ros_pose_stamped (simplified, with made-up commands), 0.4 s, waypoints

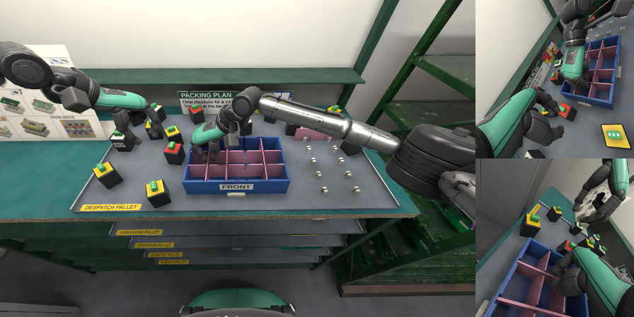R 475 82 61, 1 2 -100, 17 99 2, 0, tips 15 38 125, 24 51 126, 6 54 125, -10 42 58, -21 42 52. L 470 227 161, 0 0 -100, -76 66 0, 25, tips 15 -27 124, 23 -67 125, 6 -67 125, -10 -41 66, -21 -39 59. Base. Head -1 43. Camera 124 -1 462, 66 -1 -75, -1 -100 0
right_pose: {position: {x: 0.4750, y: 0.0817, z: 0.0613}, orientation: {x: 0.084, y: 0.996, z: 0.012, w: 0.004}}
right_gripper: {position: 0.0000}
right_thumb: {thumb_x: 0.0147, thumb_y: 0.0383, thumb_z: 0.1250}
right_index: {index_x: 0.0240, index_y: 0.0507, index_z: 0.1257}
right_middle: {middle_x: 0.0059, middle_y: 0.0541, middle_z: 0.1246}
right_ring: {ring_x: -0.0102, ring_y: 0.0423, ring_z: 0.0576}
right_little: {little_x: -0.0215, little_y: 0.0416, little_z: 0.0521}
left_pose: {position: {x: 0.4702, y: 0.2274, z: 0.1608}, orientation: {x: 0.415, y: -0.910, z: -0.002, w: 0.000}}
left_gripper: {position: 0.0250}
left_thumb: {thumb_x: 0.0147, thumb_y: -0.0269, thumb_z: 0.1245}
left_index: {index_x: 0.0233, index_y: -0.0669, index_z: 0.1255}
left_middle: {middle_x: 0.0064, middle_y: -0.0668, middle_z: 0.1254}
left_ring: {ring_x: -0.0096, ring_y: -0.0405, ring_z: 0.0656}
left_little: {little_x: -0.0215, little_y: -0.0391, little_z: 0.0594}
base: {forward: 0.0000, left: 0.0000, turn_left: 0.000}
head: {pan: -0.013, tilt: 0.749}

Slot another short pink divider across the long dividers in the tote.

right_pose: {position: {x: 0.4754, y: 0.0819, z: 0.0660}, orientation: {x: 0.084, y: 0.996, z: 0.011, w: 0.004}}
right_gripper: {position: 0.0044}
right_thumb: {thumb_x: 0.0144, thumb_y: 0.0349, thumb_z: 0.1252}
right_index: {index_x: 0.0245, index_y: 0.0546, index_z: 0.1268}
right_middle: {middle_x: 0.0060, middle_y: 0.0572, middle_z: 0.1245}
right_ring: {ring_x: -0.0103, ring_y: 0.0424, ring_z: 0.0573}
right_little: {little_x: -0.0214, little_y: 0.0418, little_z: 0.0515}
left_pose: {position: {x: 0.4032, y: 0.2130, z: 0.1452}, orientation: {x: 0.270, y: -0.963, z: -0.003, w: 0.001}}
left_thumb: {thumb_x: 0.0147, thumb_y: -0.0270, thumb_z: 0.1245}
left_index: {index_x: 0.0237, index_y: -0.0673, index_z: 0.1258}
left_middle: {middle_x: 0.0064, middle_y: -0.0661, middle_z: 0.1256}
left_ring: {ring_x: -0.0097, ring_y: -0.0406, ring_z: 0.0655}
left_little: {little_x: -0.0212, little_y: -0.0384, little_z: 0.0587}
